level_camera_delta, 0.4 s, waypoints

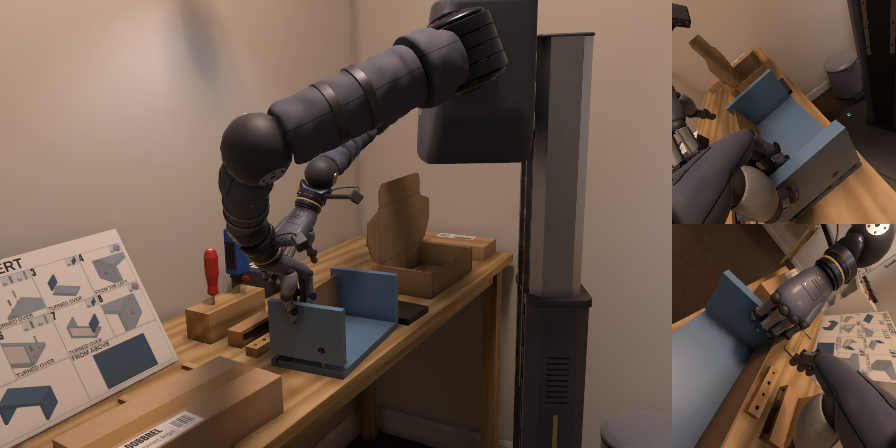R -101 420 1340, -11 99 12, -51 5 -86, 96, tips 15 -25 115, 21 119 116, 4 119 117, -13 120 114, -29 116 93. L -89 456 1182, 2 100 -5, -57 -3 -82, 10, tips 16 -33 124, 24 -59 125, 4 -57 125, -12 -55 121, -27 -57 109. Base. Camera 569, -1 23 97, 100 4 0

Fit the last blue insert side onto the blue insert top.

R500500500500500500500t499499500i500500499r500500500l500500500 L501514500500500500490t501461480i496523489m500509496r501504499l500500500 B500500500
